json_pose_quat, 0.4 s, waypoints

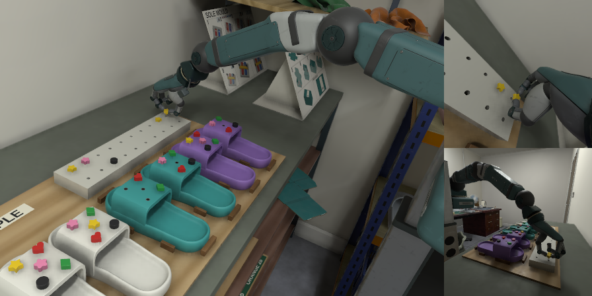R -76 -774 46, -20 -4 -98, 7 -100 2, 5, tips 18 32 106, 18 60 107, 7 44 66. Base. Camera 680 -155 518, -76 -42 -50, -56 81 16
{"arm": {"position": [-0.076, -0.774, 0.046], "rotation": [0.015, 0.994, 0.034, -0.099], "gripper": 0.005, "thumb": [0.018, 0.032, 0.106], "index": [0.018, 0.060, 0.107], "middle": [0.007, 0.044, 0.066]}, "base": [0.000, 0.000, 0.000]}

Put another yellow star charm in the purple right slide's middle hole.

{"arm": {"position": [-0.084, -0.716, 0.092], "rotation": [0.012, 0.995, 0.030, -0.095], "gripper": 0.003, "thumb": [0.018, 0.033, 0.105], "index": [0.018, 0.057, 0.106], "middle": [0.007, 0.044, 0.064]}}
